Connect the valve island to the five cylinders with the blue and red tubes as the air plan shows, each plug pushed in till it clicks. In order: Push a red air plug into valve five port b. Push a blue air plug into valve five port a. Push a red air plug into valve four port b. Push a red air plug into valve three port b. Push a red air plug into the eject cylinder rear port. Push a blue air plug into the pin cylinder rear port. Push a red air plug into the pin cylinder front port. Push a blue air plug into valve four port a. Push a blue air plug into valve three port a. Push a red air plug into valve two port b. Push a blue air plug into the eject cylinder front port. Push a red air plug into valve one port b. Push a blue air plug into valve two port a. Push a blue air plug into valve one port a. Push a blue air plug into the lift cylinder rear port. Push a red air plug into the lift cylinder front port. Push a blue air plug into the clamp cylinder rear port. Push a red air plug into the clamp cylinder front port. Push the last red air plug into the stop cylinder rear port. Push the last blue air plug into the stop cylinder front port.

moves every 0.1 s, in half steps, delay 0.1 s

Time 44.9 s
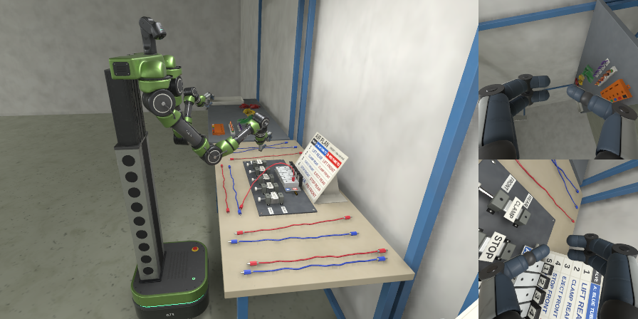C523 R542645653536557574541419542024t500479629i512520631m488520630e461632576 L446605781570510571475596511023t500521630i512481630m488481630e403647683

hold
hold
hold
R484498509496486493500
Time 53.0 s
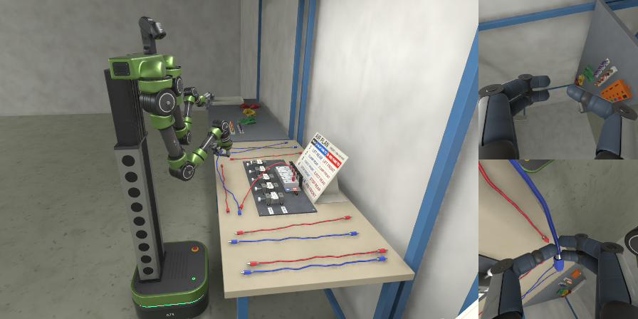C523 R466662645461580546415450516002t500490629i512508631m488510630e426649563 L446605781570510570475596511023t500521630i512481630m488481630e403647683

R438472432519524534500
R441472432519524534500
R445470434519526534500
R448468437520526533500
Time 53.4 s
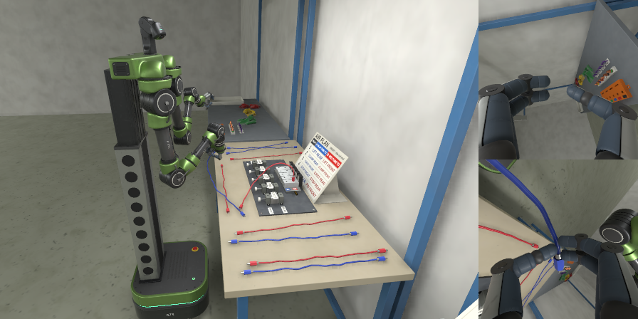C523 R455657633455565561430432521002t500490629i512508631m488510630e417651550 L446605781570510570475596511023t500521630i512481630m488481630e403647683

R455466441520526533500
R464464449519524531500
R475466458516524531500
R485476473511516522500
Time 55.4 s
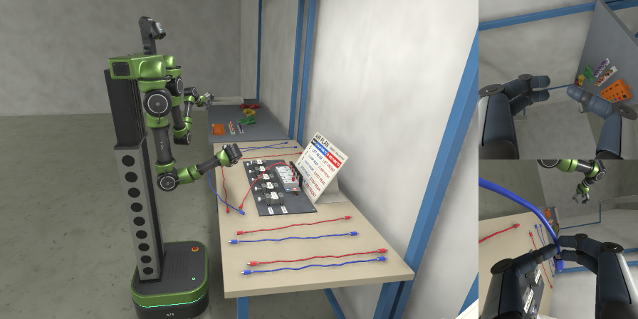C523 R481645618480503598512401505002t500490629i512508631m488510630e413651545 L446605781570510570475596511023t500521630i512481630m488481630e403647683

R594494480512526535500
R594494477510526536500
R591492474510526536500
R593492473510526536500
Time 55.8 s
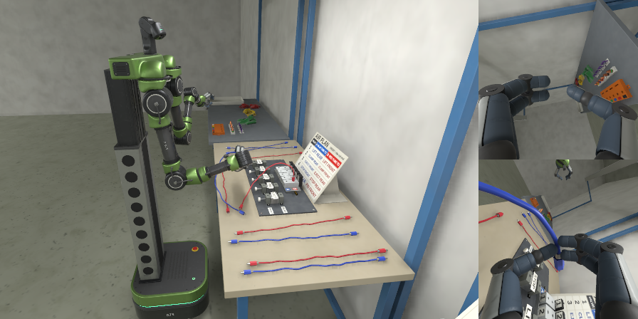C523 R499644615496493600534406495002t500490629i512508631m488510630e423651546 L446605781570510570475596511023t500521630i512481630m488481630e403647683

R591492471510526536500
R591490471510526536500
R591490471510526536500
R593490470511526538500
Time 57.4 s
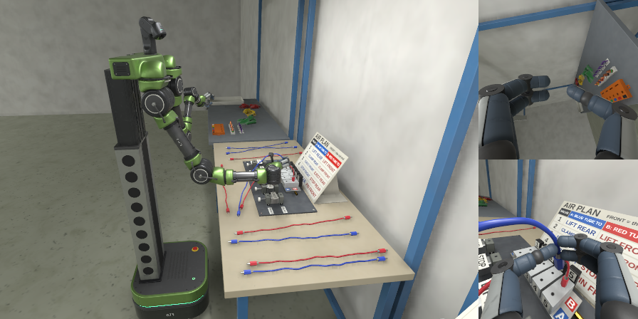C523 R564650598563497578574471439001t500491629i512507631m488510631e455641544 L446605781570510571475596511023t500521630i512481630m488481630e403647683

R520560501507522533500t500507495m500494497
R513552502505518527500
R506538500503514519500
R503526500503510513500
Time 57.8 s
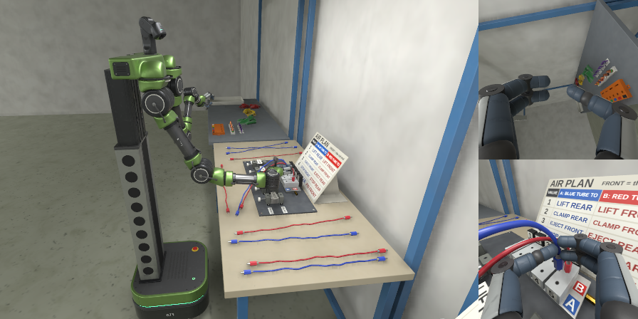C523 R568661598572507569570488429000t500491629i512507631m488509630e455641545 L446605781570510571475596511023t500521630i512481630m488481630e403647683

R500514500502506509500t500507496
R500506500
R499502498
hold
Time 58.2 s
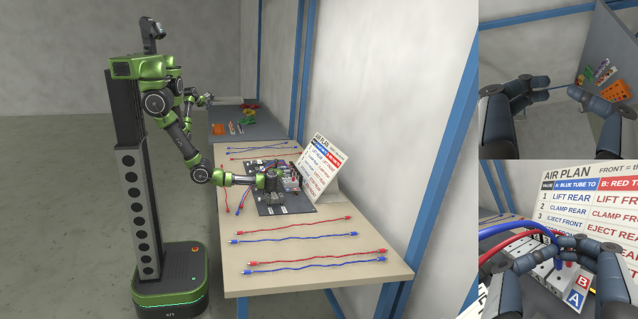C523 R569664599574510567567492427000t500491629i512507631m488509630e454642546 L446605781570510571475596511023t500521630i512481630m488481630e403647683

hold
hold
R499508498495500507500
R499518498490500513500
R499518498492500512500
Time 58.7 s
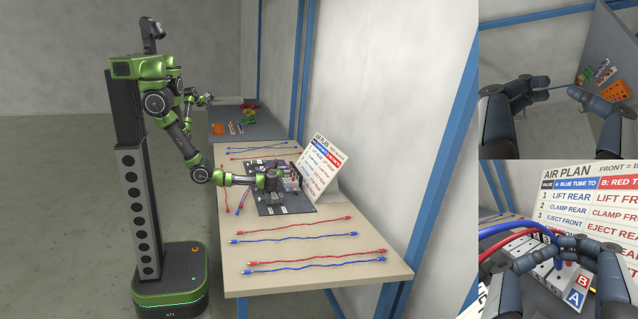C523 R569665599574511567567492427000t500491629i512507631m488509630e454642546 L446605781570510571475596511023t500521630i512481630m488481630e403647683

R497514497
R497512497
R497512497
R499512498
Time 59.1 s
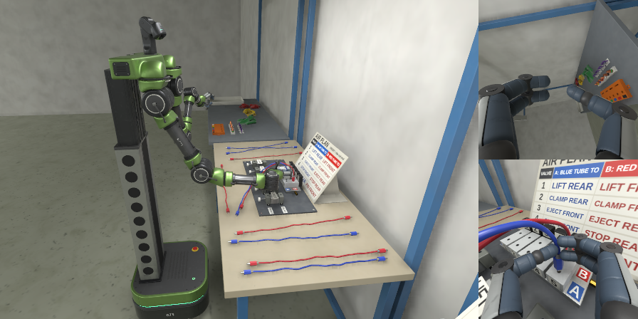C523 R569668598573517566568493427000t500491629i512507631m488509630e455641546 L446605781570510571475596511023t500521630i512481630m488481630e403647683

R499512498
R499508498
hold
hold
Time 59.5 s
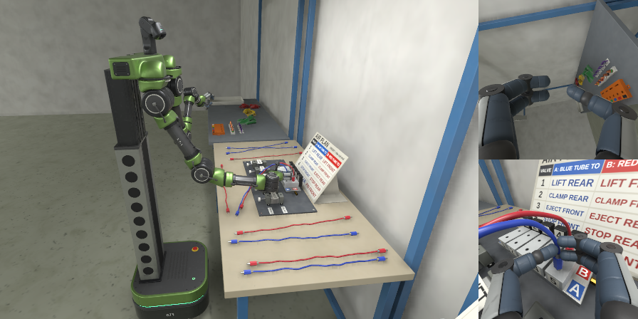C523 R569670598573517566568493427000t500491629i512507631m488509630e456641546 L446605781570510571475596511023t500521630i512481630m488481630e403647683

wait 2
R497508500
R497514500498500501500
R497520500
R499522498
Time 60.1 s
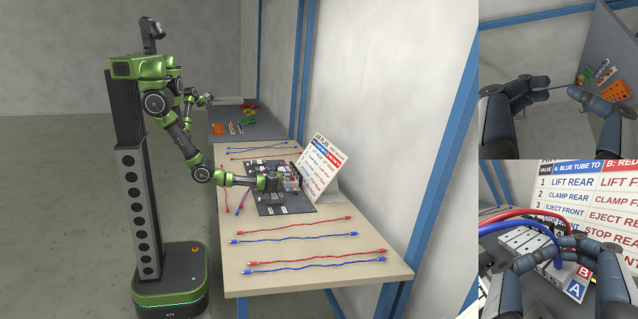C523 R569671598573517566568493427000t500491629i512507631m488509630e456641546 L446605781570510571475596511023t500521630i512481630m488481630e403647683

R499526498
R496528498
hold
R496518498
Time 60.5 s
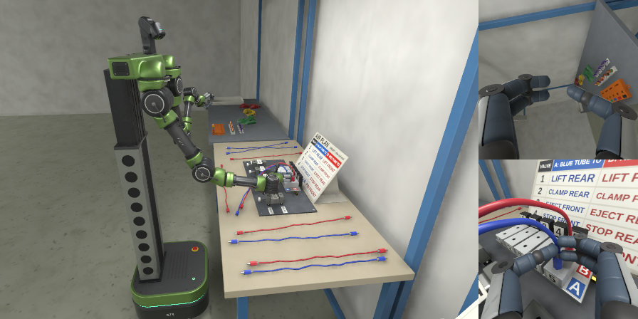C523 R569673599573517566568492427000t500491629i512507631m488509630e457640546 L445605781570510571475596511023t500521630i512481630m488481630e403647683

R496510498
R496502498
R496494498
R496490498
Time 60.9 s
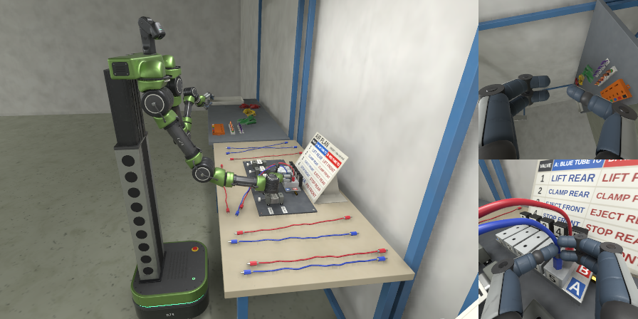C523 R569673599573518566568492427000t500491629i512507631m488509630e457640546 L446605781570510571475596511023t500521630i512481630m488481630e403647683

hold
R496490498t500505497i500496497m500497498
Rt500504498i500496498m500497499
Rt500505497m500496498
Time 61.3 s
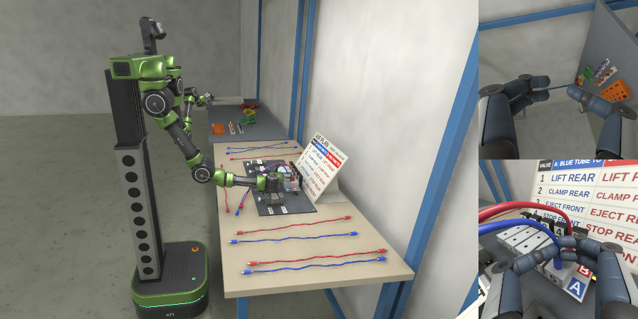C523 R569672599573519566568493427000t500491629i512507631m488509630e456641546 L446605781570510571475596511023t500521630i512481630m488481630e403647683

Rt500506497i500495498
Rt500507496i500494497m500495497
hold
R496496495t500505496i500496497m500496498 L502506487500506503500
R493496495t500499498i500502498m500501499 L509516471501514507500
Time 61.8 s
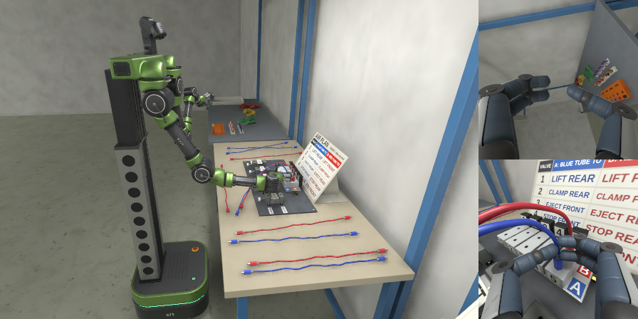C523 R569672599573518566568493427000t500491629i512507631m488509630e456641546 L446605781570510571475596511023t500521630i512481630m488481630e402647683

R491496492t500493500i500508500m500506500 L519530449502524511500
R489496491t500492500i500509500m500507500 L528542431502534517500
R484498485t500492501m500507501 L531550420501538520500
R477496480t500498500i500502500m500502500 L535554417501542520500
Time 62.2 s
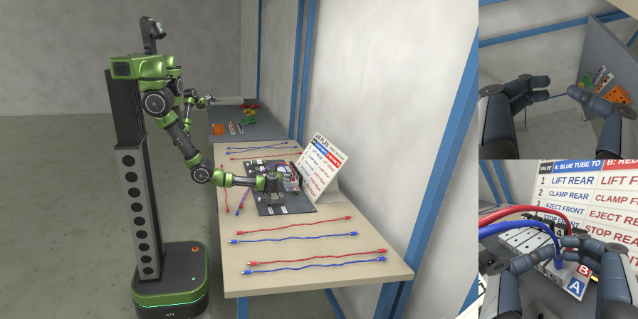C523 R568671598573518566568493427010t500486629i512513630m488513630e455641546 L449610773578514561471594515023t500521630i512481630m488481630e402648679

R473492468495500507500t500496500i500505500m500505500 L537554418501542520500
R468490454488500513500i500504500 L536554416501542520500
R470482447481500521500 L535552417503542521500
R474476448475500527500 L535552417503542521500
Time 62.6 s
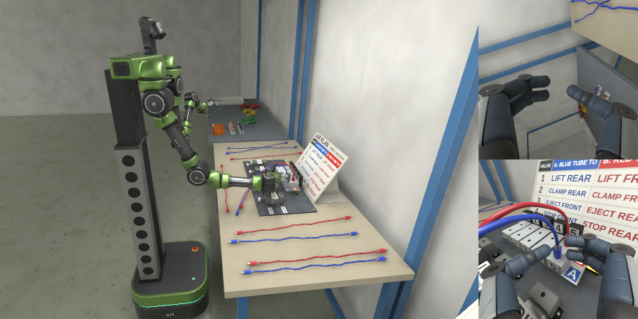C523 R564670593572523565568493427021t500481629i512518630m488518630e450644544 L456620758588524540464590525023t500521630i512481630m488481630e402650671

R481468456472500532500 L535552417503542521500
R484462463471500533500 L535552417503542521500
R488456468471500533500 L535552417503542521500
R491450474471500533500 L535550417504542520500
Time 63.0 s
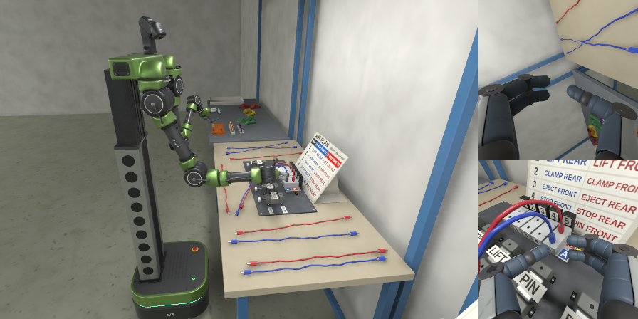C523 R560666585566545560569494428024t500479629i512520631m488520630e449644543 L463630743592536517460584536023t500521630i512481630m488481630e401651664

R493444480471500533500 L533550416504542520500
R494438487469500532500 L532548414506540519500
R494436481471502522500 L531544413507540520500
R494438471475504505500 L531540413509542519500
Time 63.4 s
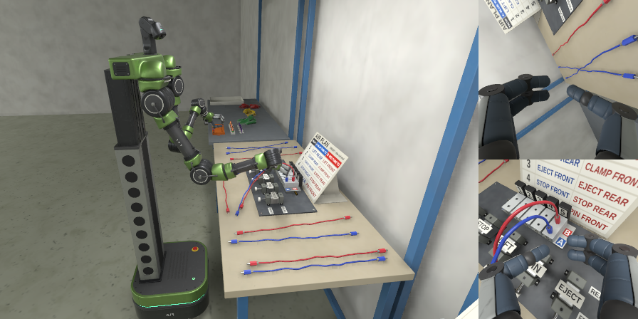C523 R558657580554568549570495429024t500479629i512520631m488520630e457640543 L470639727588547495461578549023t500521630i512481630m488481630e400651659

R492444454480506489500 L529536411509542519500
R489452441482506473500 L528534410510542518500
R484466429481504463500 L524530408512542516500
R477482422482504460500 L522526409513542515500
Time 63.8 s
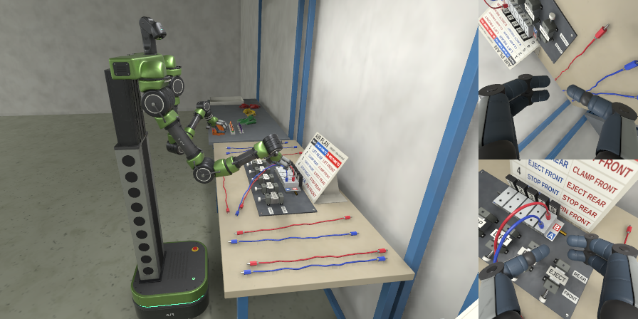C523 R557647573558572537568483428024t500479629i512520631m488520630e458640543 L475647711578558477466570562023t500521630i512481630m488481630e399651654

R474492414480502459500 L522524409515542514500
R470500410477500461500 L522522409516540513500
R466504408476498463500 L520522409516540513500
R462504404473494465500 L517518409518542511500
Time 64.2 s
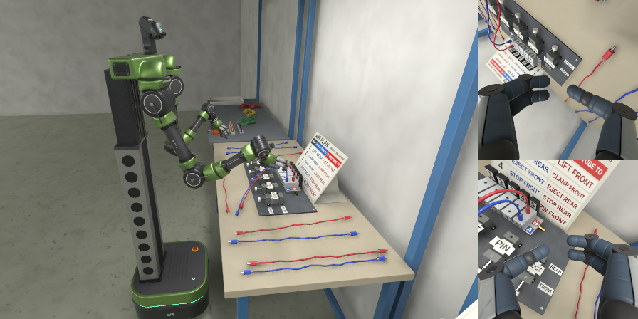C523 R554645558575560528559458431024t500479629i512520631m488520630e447645540 L479652694564568464478561576023t500521630i512481630m488481630e396651652

R458504402470492468500 L514518409518542508500
R455500399468492469500 L512516410518542506500
R454498397468492472500 L511516411518542506500
R454494397467490473500 L508516411517542504500
